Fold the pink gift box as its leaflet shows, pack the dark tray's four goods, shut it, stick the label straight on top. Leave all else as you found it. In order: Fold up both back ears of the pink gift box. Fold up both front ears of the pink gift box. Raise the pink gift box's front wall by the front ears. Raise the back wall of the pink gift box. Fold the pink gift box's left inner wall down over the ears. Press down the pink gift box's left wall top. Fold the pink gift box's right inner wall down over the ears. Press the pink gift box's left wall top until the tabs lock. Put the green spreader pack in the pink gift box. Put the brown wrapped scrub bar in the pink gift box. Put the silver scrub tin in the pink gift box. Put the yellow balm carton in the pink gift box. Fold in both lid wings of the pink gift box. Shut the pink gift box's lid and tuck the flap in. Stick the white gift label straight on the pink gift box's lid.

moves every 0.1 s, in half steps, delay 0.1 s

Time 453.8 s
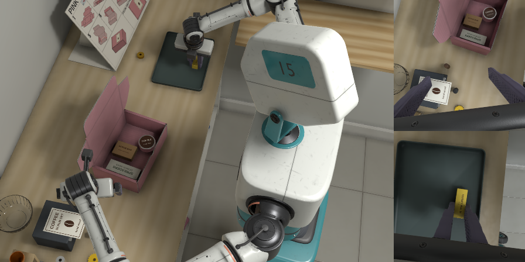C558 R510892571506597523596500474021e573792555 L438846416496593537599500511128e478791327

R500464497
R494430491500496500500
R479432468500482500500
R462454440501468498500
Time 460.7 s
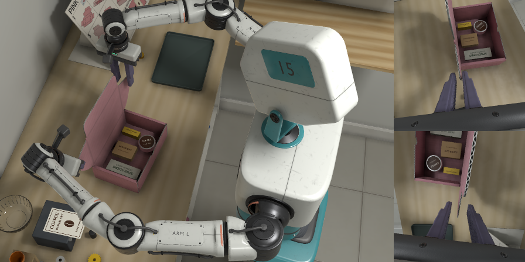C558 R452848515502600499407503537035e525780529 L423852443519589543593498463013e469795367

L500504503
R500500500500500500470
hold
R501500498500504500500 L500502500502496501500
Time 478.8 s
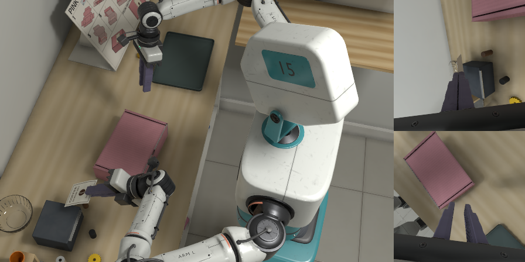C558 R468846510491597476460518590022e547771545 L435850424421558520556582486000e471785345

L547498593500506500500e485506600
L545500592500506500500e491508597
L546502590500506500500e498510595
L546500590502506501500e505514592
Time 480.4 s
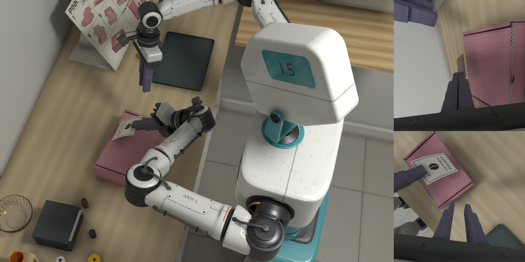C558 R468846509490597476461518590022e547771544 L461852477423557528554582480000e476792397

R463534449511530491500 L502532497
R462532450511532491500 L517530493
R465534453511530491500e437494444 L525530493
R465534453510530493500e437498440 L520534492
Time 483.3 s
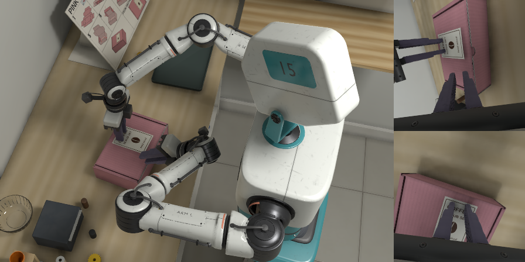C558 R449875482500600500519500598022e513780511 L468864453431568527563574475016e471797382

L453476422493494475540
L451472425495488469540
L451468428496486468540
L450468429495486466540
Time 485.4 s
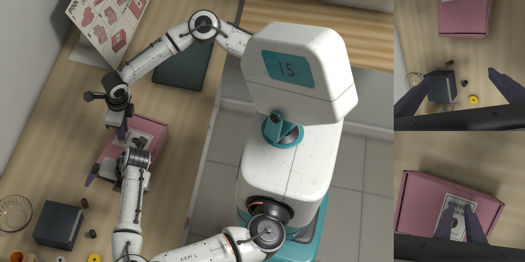C558 R452872481500600500519500598022e514778512 L448851421465593514591537483128e474782336

R507514497
R500518500
R500516500
R500510500
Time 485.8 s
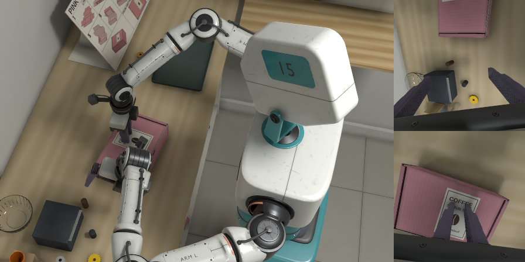C558 R454875480500600500519500598023e515778514 L448851421465593514591537483128e474782336

R500508500
R500496500
R504484498
R520484492e508476506
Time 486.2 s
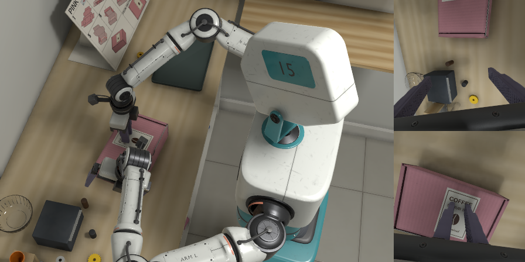C558 R454874480500600500519500598022e515778514 L448851421465593514591537483128e474782336

R535494486 Le499492504
R524506490
R508514499
R500516500
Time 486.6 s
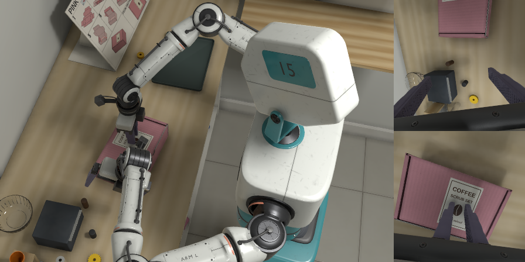C558 R459874478500600500519500598022e517774515 L448851421465593514591537483128e474782336

R500516500
hold
hold
R501496498
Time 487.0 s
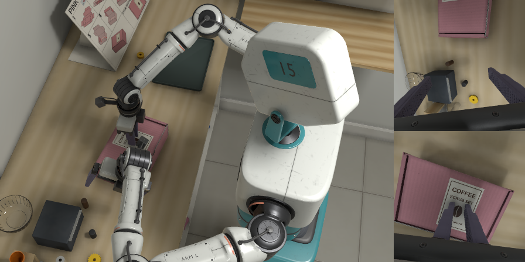C558 R459875478499600500519500598023e516775515 L448851421465593514591537483128e474782336

R504484498
R520482492
R535492486
R524506490
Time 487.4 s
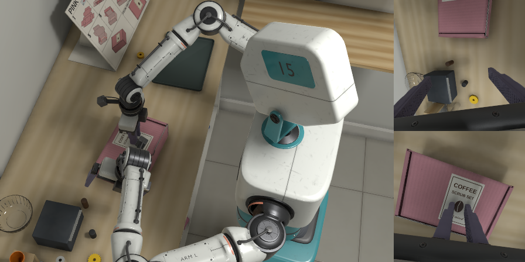C558 R462873477500600500519500598022e517773516 L448851421465593514591537483128e474782336

R508514499
R500518500
R500516500
R501510498
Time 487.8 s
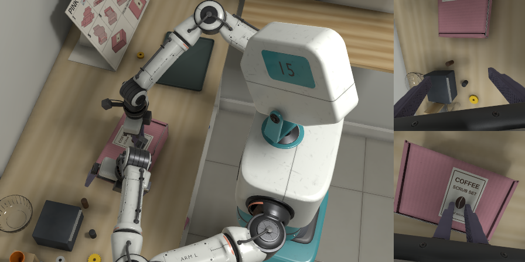C558 R464875476500600500519500598023e518773517 L448851421465593514591537483128e474782336

R501506498
R500496500e499490494
R503484500e501484496
R519482491e508484506 L500500500
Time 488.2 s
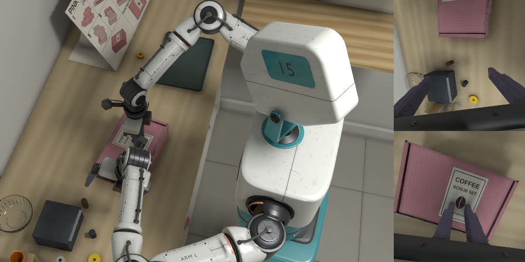C558 R464874476500600500519500598022e518771516 L448851421465593514591537483128e474782336

R535492486e510486510
R524506490
R508514499
R500518500
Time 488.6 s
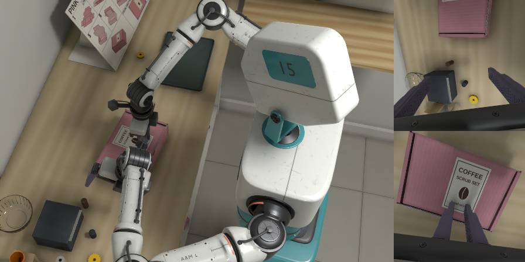C558 R469874474500600500519500598022e519770518 L448851421465593514591537483128e474782336

R500516500e496518502
R500510500e498514503
R500506500e499510504
R500488500e504504508
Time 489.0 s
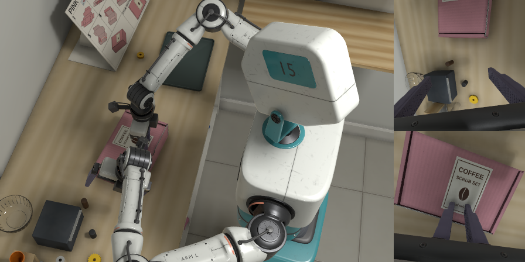C558 R469875474499600500519500598023e519772518 L448851421465593514591537483128e474782336

R502468501498500499540e509494511
R506452512500500500540
R512448524500500500540
R522452545500500500540
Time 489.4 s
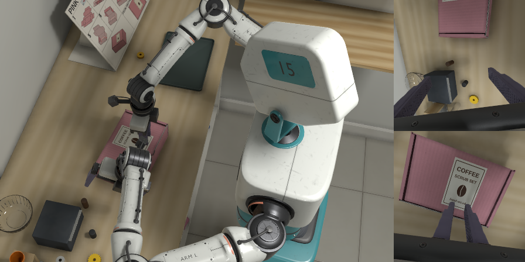C558 R470868476499600500519500598033e521770521 L448851421465593514591537483128e474782337

R530456564500500500540
R533456573501500498540e558476549
R533456573500500497540e560478546
R535456572500500497528e563484546
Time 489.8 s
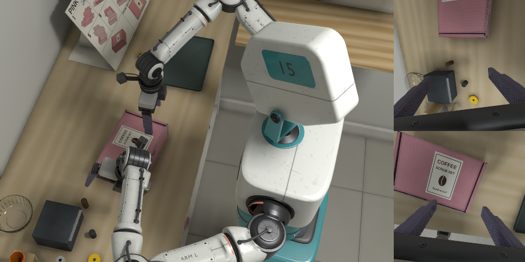C558 R476858490499600500519500598111e532765531 L448851421465593514591537483128e474782336

R532460568e560490541
R520476541e536492521
R506492512
hold
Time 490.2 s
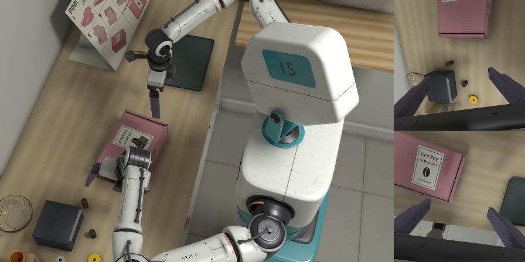C558 R482851502500600499519500598128e544762539 L448851421465593514591537483128e474782336

hold
hold
hold
hold
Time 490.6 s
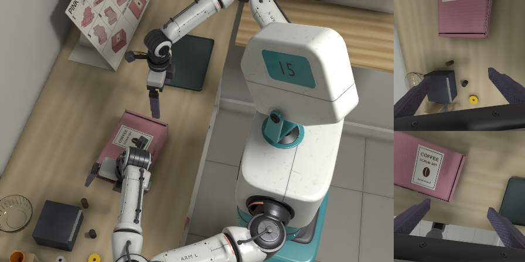C558 R482851501500600500519500598128e543762539 L448851421465593514591537483128e474782336

hold
hold
hold
hold
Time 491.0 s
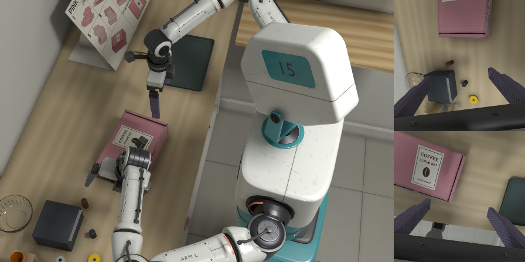C558 R482851501501600500519500598128e543762539 L448851421465593514591537483128e474782336

hold
hold
hold
hold
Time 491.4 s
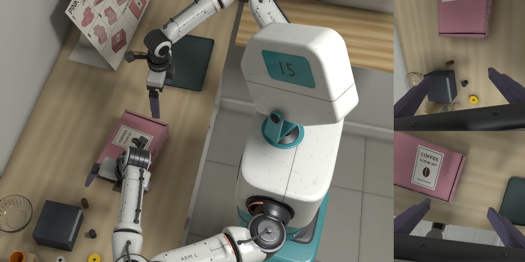C558 R482851501501600500519500598128e543762539 L448851421465593514591537483128e474782336

done
